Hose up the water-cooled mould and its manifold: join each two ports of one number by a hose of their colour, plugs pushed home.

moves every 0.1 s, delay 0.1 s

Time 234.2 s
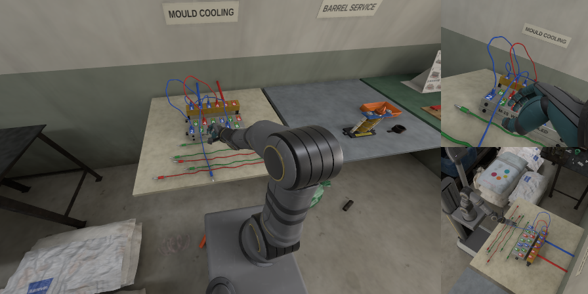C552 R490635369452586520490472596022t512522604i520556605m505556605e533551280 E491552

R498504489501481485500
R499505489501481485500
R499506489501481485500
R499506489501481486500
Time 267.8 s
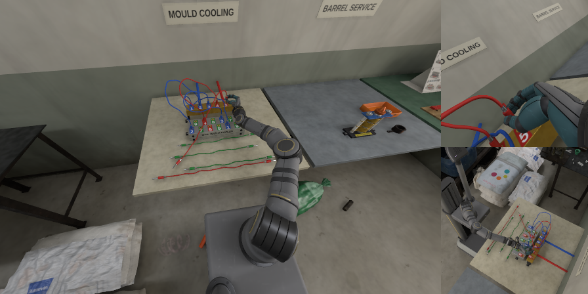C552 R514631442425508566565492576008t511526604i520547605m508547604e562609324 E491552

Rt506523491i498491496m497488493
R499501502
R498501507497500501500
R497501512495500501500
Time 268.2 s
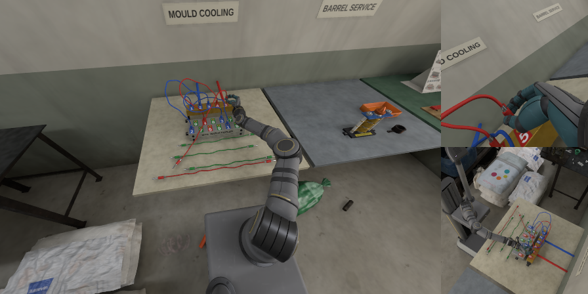C552 R514631443425508566565492575008t512526604i519547605m508547604e562609324 E491552

R496501515493500502500
R495501515493500502500
R496501515493500502500
R497501514494500501500
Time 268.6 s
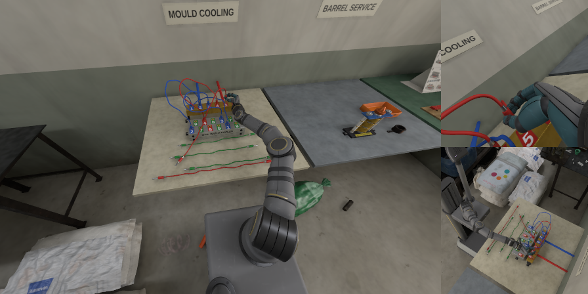C552 R513631447425511565565499576008t512526604i519547605m508547604e557609325 E491552

R497502509496500501500
R498504505
R499505502
R500506501
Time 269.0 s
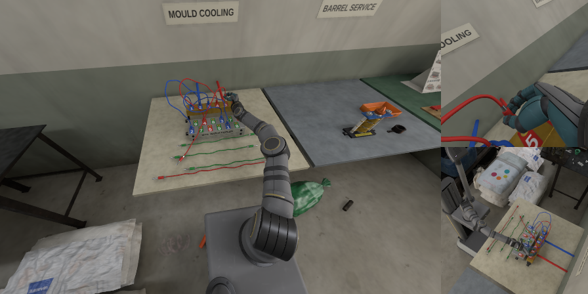C552 R512632450424513564565504576008t512526604i519547605m508547604e552610327 E491552

R500506500
R500505500i499491497m496487493
hold
R499503501
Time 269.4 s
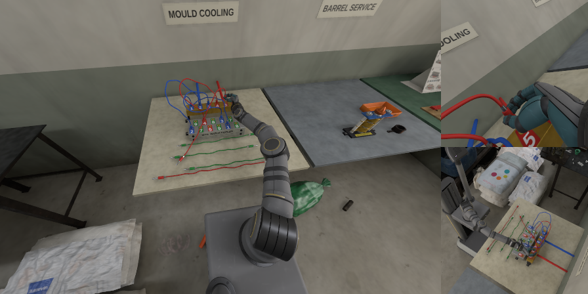C552 R512634450424513564565504576008t512526604i520547605m508547604e552611327 E491552

hold
hold
hold
R499504500t507528488i498490496m496484491
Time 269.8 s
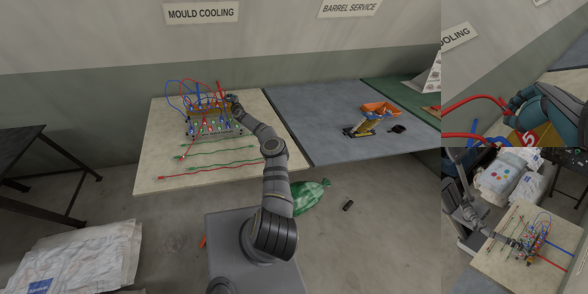C552 R512634450424513564565503576008t512526604i520547605m508547604e552612327 E491552

R499508500t508537479i496485492m496480486
R499512501t508538478i496484492
R499512501t509539477i496481491m498478486
R498512500499500500500i498480490m499479487
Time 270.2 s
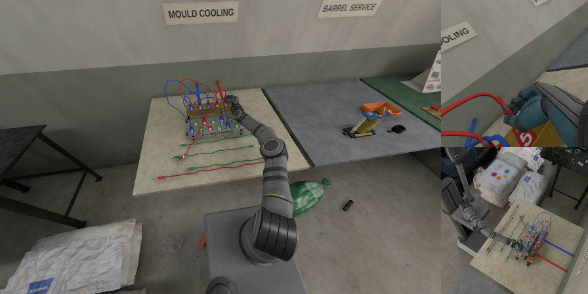C552 R512636450425513564565503576007t512528604i518548605m505547604e552613327 E491552

hold
Rt506537478m499478487
hold
hold
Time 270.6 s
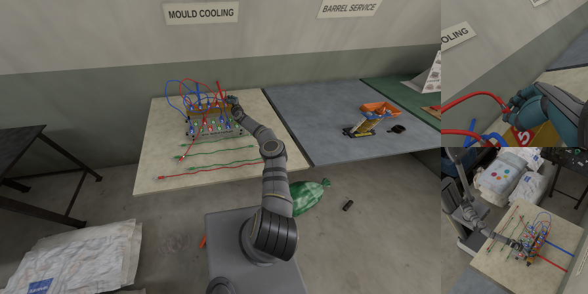C552 R513637450425513565566503575007t515528604i521548605m505547605e552614328 E491552

R497503501t502521492i498489496m499488494
R497499500t500501500i500500501m500500499
R496497500499499499500t500499500i500501500m501501500
R496495500501499498500t501499500i499502500m501502500
R496494500502500498500t501499499i499502499m500501499
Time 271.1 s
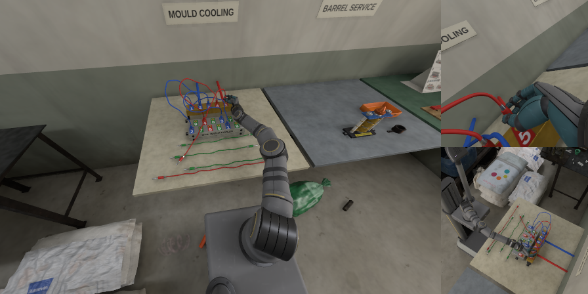C552 R512636450425513564565503576010t514526605i521549606m504549605e552613327 E491552

R496493501503500498500t501499499i500503499m500502499
Rt500495500i500506500m500506500
Rt499495500m501507500
Rt498497500m500505500
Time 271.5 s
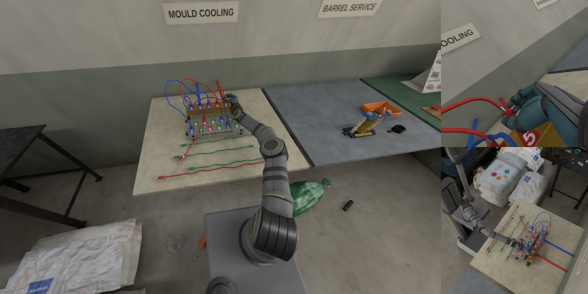C552 R511634450425514565565500576016t515524604i521552605m505552605e552612327 E491552

Rt498500500m500502500
hold
Ri499500500
hold
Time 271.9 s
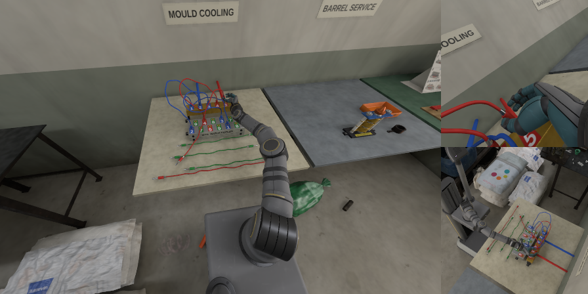C552 R511634450425513565565499576023t513521604i521556606m505557605e552612327 E491552

R500500500t500503500i500498499m500498500
R500497499t500505499i500496499m500499500
R500494498t501517495i499491497m500493497
R500492498t503528489i498486496m500488495
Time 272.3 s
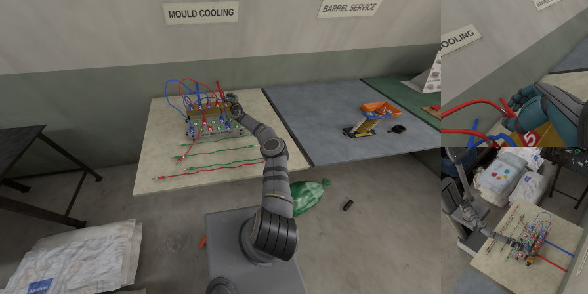C552 R511634450425513565565499576018t513524604i520553605m505555605e552612327 E491552

R499493498t504529487i498485495m500486494
R499492498t502516493i499491497m500492497
R499493498t499483506i501508502m500508504
R499495498
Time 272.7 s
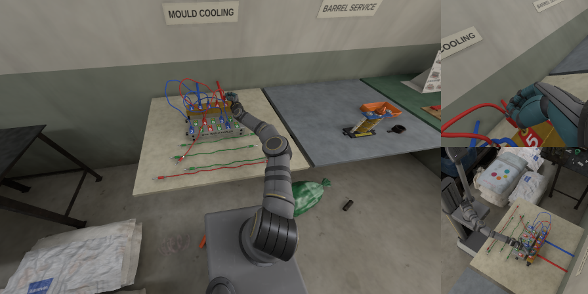C552 R511631449425513565565499576000t514542598i520546603m505545601e554609326 E491552

Rm500508504
hold
hold
hold
hold
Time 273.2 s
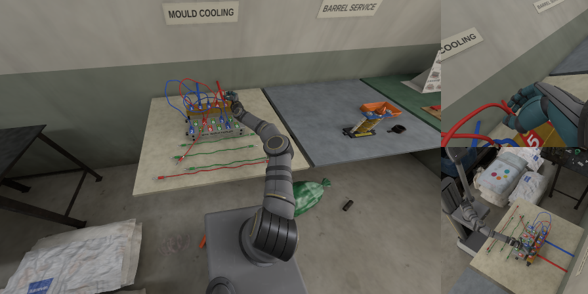C552 R511630448425513565565499576016t513525604i520554605m505554605e554607326 E491552

Rt500504500i500497500m500496500
Ri500496500m500495500
Ri500496500m500495499
Rt500504500i500496500m500494499
Ri500496500m500495500
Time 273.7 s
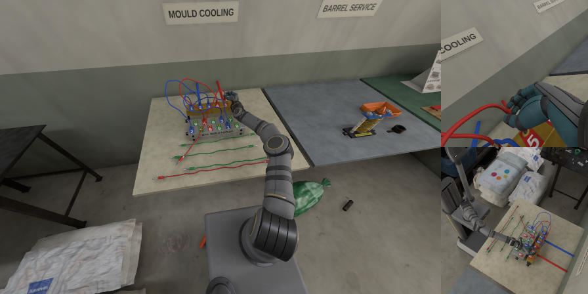C552 R511630448425513565565499576009t513529604i520550605m505549605e554607326 E491552

Rt500503500i500496500m500496500
Rt500504500i500495500m500501500
Ri500495500m500501499
Rt500505500i500495500
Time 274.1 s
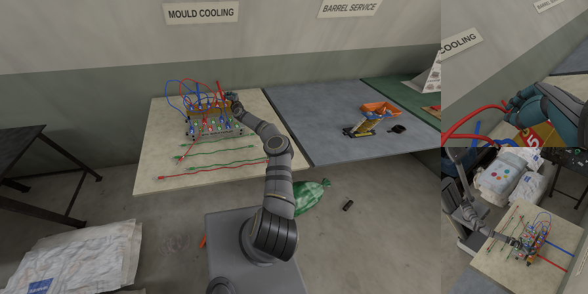C552 R511630448425513565565499576003t513531605i521546605m505548606e554607326 E491552

Rt500505500i499494499
Rt500506500i499494498
Rt499507499i499494498
Rt500510496i498494498m500497499
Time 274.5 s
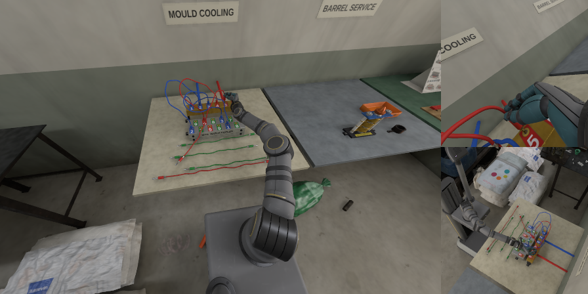C552 R511630448425513565565499576000t513533606i521543606m505548605e554607326 E491552

Rt500510496m500496499
Ri497494498
Rt501507498m500497499
R499500502t502508498i498494498
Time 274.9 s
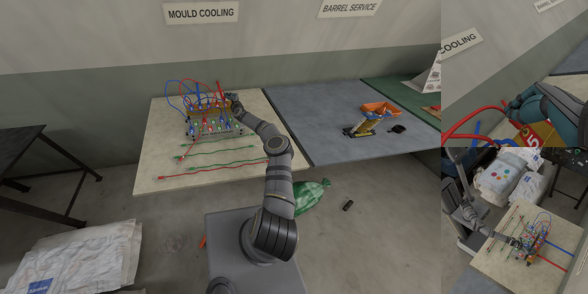C552 R511630448425513565565499576000t512538604i520540605m505546604e554607326 E491552

R498501505t502506498i499496498m500498499
R498504507
R498509506t502508497i498495498m499497499
R498514503t501506498i498496498m499498499
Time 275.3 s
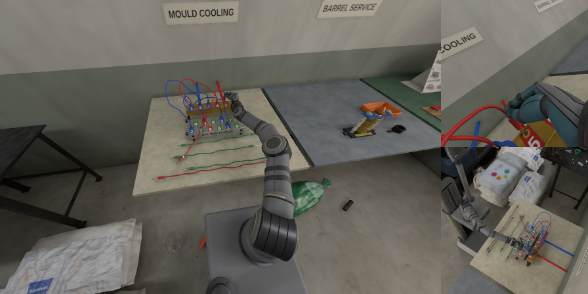C552 R511630450425513565565499576000t512538604i521540605m506546604e553608327 E491552

R498519502
R497525501i498495498
R497530502
R496533502
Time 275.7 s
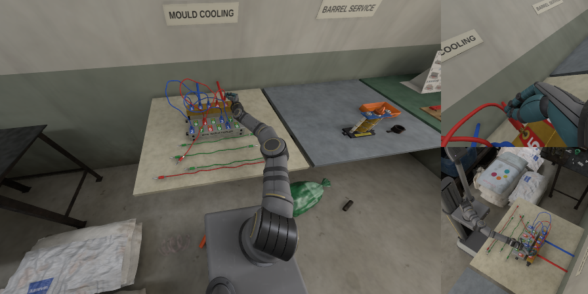C552 R512631451425511566566498575000t512539604i521541605m507548605e553612328 E491552

R496529503
hold
hold
Rt490507498m500496499
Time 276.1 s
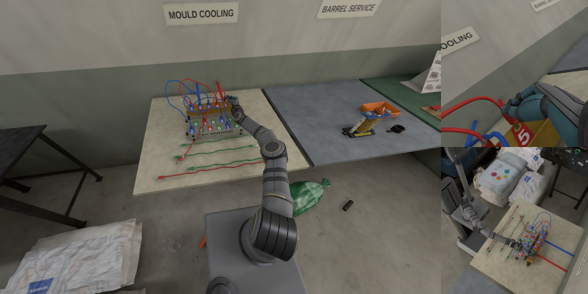C552 R513636450425511565566499575000t525537604i523545606m505547605e553615328 E491552

hold
R493513504
R492515504
R492517504
R492516504
hold
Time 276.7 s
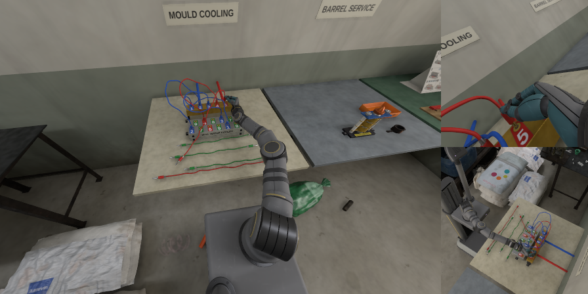C552 R513636451425511566566499575000t526536604i523545606m505546605e553616328 E491552

R491513504
hold
hold
R491505503t490508498i497492497
R491500503t494503500i498496499m500499500
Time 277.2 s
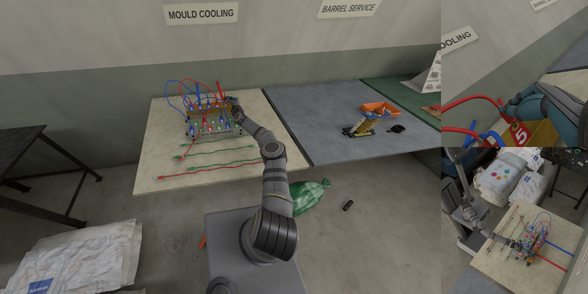C552 R513637450425511565566499575000t529535604i523544606m505545605e553616328 E491552

R491497503t500499500i500501500m500501500
R491495503
R491494503t502498499i500502500m500502500
R491493502t501498500i501506501m500503500
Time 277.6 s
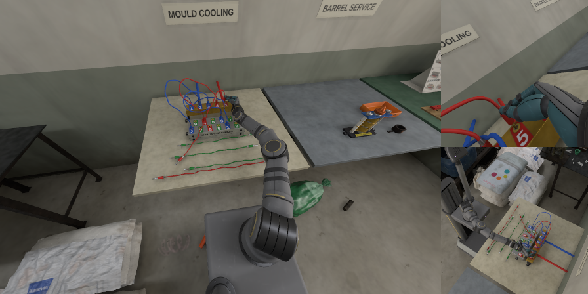C552 R513636450425513565565499576000t526534605i522544606m505546605e553614327 E491552

R492495502t503495500i502508501m500505500
Rt497488500i500514499m500511500
Rt491484500i498516497m500515500
Rt486486499i498513497m500513500
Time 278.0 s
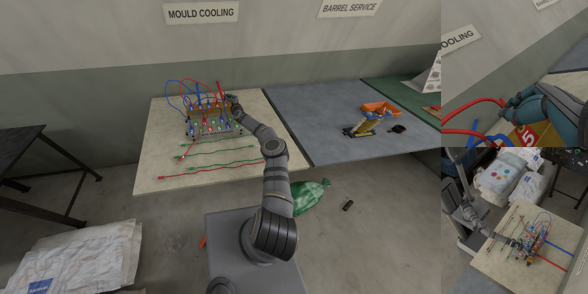C552 R511634450425513564565499576012t525528605i522552607m505553605e553612327 E491552

Rt491495500i498503499m500504501
Rt495501500i499498501m500497501
Rt499504500m500494500
Rt499503500i500497500
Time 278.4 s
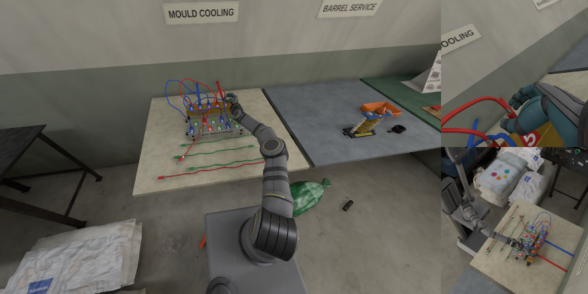C552 R511634450425513565565499576026t513520604i520558605m505560606e552612327 E491552

hold
R499499501t499500500m501500500
R499496501499500500500t501509498i499495499m500496499
R499493500t500501500i500498500m500498500
R500491500t501509498i500496499m500496499
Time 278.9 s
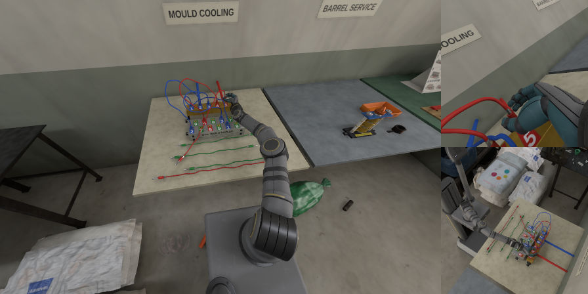C552 R511634450425514565565500576020t513523604i520555605m506556605e552612327 E491552

R500492500t502520493i499490497m499490496
R499492500t500502500i500499500m500499500
R499493500t500508497i499495499m500495499
Rt499489503i501506502m501505503
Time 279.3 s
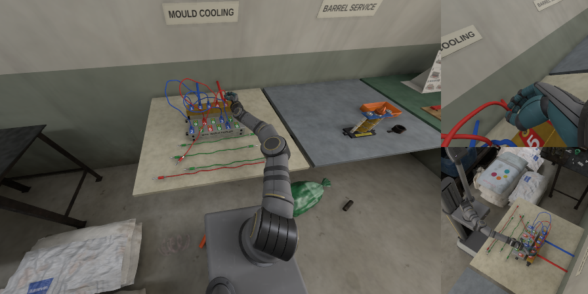C552 R511631450425514564565500576003t513534602i519549604m505550603e552609327 E491552

Rt500488503i501505501m500504502
Rt500486503
Rt500495501
Rt500501500
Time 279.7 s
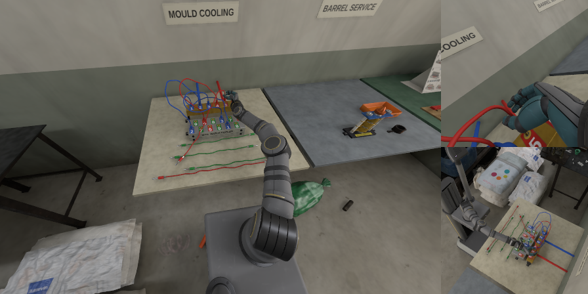C552 R511629450425514564565500576018t513523605i520554605m505554606e553608327 E491552

Rt500509499i500496500m500494499
hold
Rt500506500i500495500
Rt500504500i500495500m500496500
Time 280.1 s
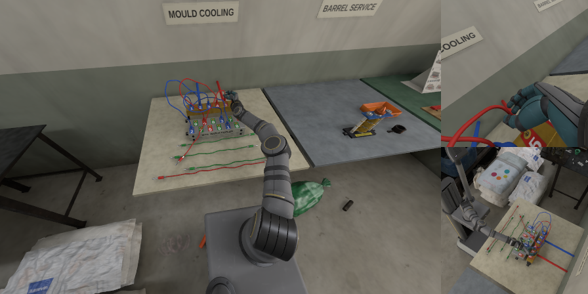C552 R511630450425514564565500576009t513528604i520551605m505550605e553608327 E491552

Rt500504500i500495500m500496500
Rt500505500i500495500m500496500
Rt500505500i500495500m500501500
Rt500506500i500495500
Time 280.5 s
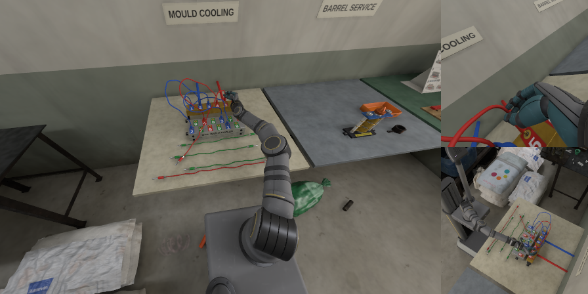C552 R511630450425514564565500576004t513531605i521546606m505548606e553608327 E491552

Rt500508499i499494499
Rt500506499i499493498
Rt500513496i498493498m500495499
Rt502527488i495486494m499488495
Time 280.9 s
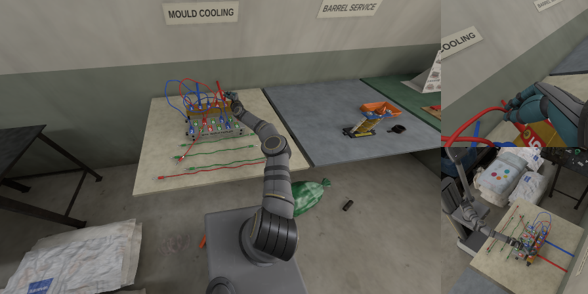C552 R511630449425514564565500576003t514531606i522545606m505549605e553608327 E491552

Rt504539477i493480490m499483490
Rt505543473i493477488m499482489
hold
hold
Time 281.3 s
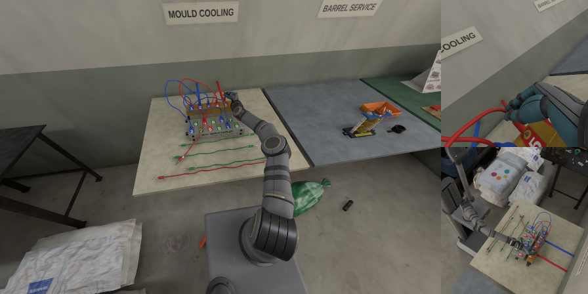C552 R511629450425514564565500576000t513533606i520545606m505547605e553608327 E491552

R499501501t505540476i494478489m499483490
R499502502t504536480i494481491m499485492
R499506502t503533483i495483492m499487493
R499511502t503534483i494482492
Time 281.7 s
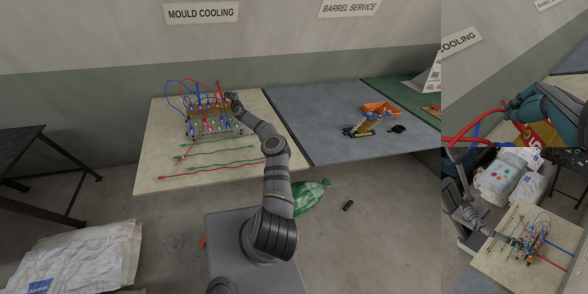C552 R511630450425514564565500576000t514533606i521544606m506547605e552608327 E491552

R499515501t503535482m498486492
R498520501t503536481i493482491
R498523501t503537480i493481491m499485492
R497526501t502533484i493484493m501488494
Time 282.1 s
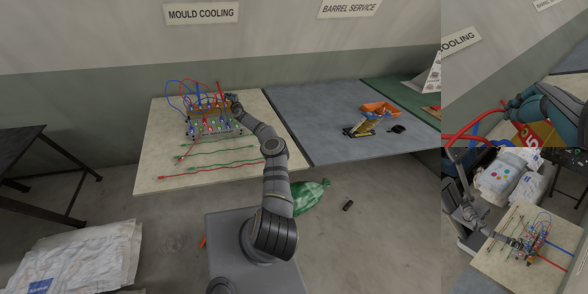C552 R512632450425513565565499576000t515533606i522544606m503546605e552611328 E491552

R497527501t501527488i494485494m501490495
R496525502t499522491i494487495m499492497
Rt498520493i493489496m500493497
Rt497516495i494491497m499494498
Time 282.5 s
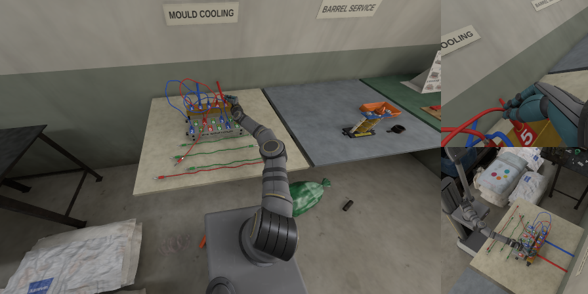C552 R512635451425512565566499575000t517533606i524545606m506547605e552615328 E491552

Rt497515495i495491497m499495498
Rt498516495
Rt498517494i495489496m499494498
Rt498518494m499493498
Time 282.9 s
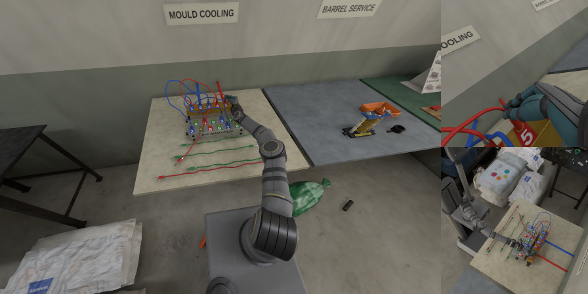C552 R512635451425512565566499575001t516533606i522546607m506547605e552615328 E491552

R496512502t498519493i495488496m499493497
R496508502t498520493m499492497
R497504502t499521492i496487495
R497499502t499522491i495486495m499491496
R497497502t499524491
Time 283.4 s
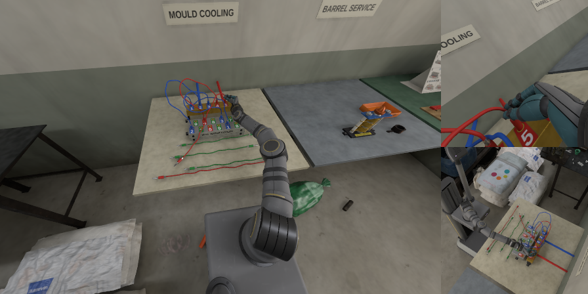C552 R512635450425513565565500576001t516533606i523546607m505547605e552614328 E491552

R497497502t499525490i494485494m499490495
R497498502t500526489
Rt500527489i495485494m500489495
Rt500528488i493485494
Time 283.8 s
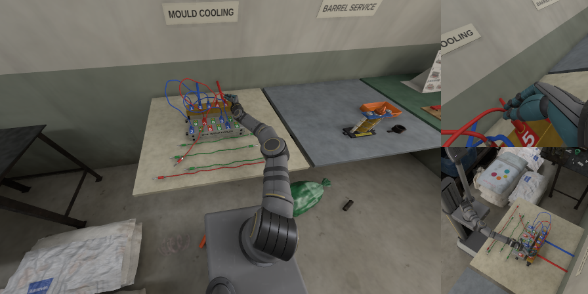C552 R512634450425514564565500576000t515533606i524544606m504547605e553612327 E491552

Rt500529487m500488494
Rt501530486i493484493
Rt501532485m500487493
Rt501528488i495486494m501489494
R498502502t501513495i500495498m503495497
R499502501t500496498i501507499m504505499
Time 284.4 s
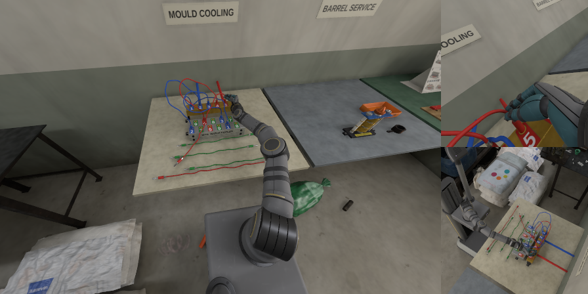C552 R512633450425514565565500576000t513533606i519545607m501547605e553611327 E491552

R499501501t498490498i497511499m502509500
R504500494t499488498i499513499m501510500
R512497481i499508500m501507501
R519494465t500496500i499503500m500502500
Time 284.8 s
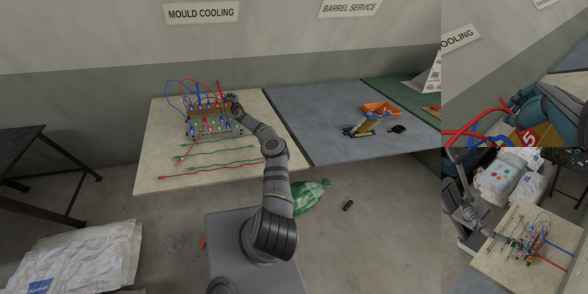C552 R512634449425514564565500576015t513526604i521553605m505554605e553611327 E491552

R522494450e554468472
R522495440
R521494435
R520494434
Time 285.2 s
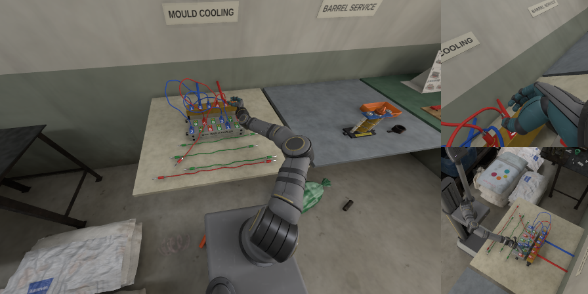C552 R519632434425514565565500576022t513522604i520557605m505556605e570601319 E491552

R520494435
R519495436500499498500
R516495437500498496500
R508496444500496491500
